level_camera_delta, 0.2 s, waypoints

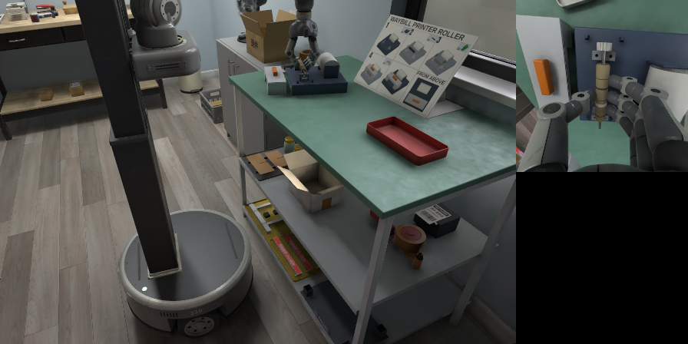R 171 490 1508, 0 100 1, 100 0 7, 15, tips 0 -21 175, 30 18 177, 0 18 178, -30 18 178. Base. Camera 1478, -2 57 82, 100 3 0

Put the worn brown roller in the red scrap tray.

R520470470500502500486t500521490i500490497m500489496r500489496 B500500500
